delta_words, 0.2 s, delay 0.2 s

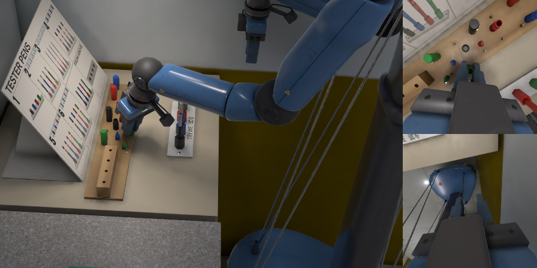R 177 937 1402, -1 100 0, 3 0 100, 30. L -134 1051 1220, -23 94 25, 73 0 69, 14. Base. Camera 1943, 3 66 75, 100 -5 0

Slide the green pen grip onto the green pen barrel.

R right 0 L right 16 up 32 away 13 cw 3 close 13 B500500500
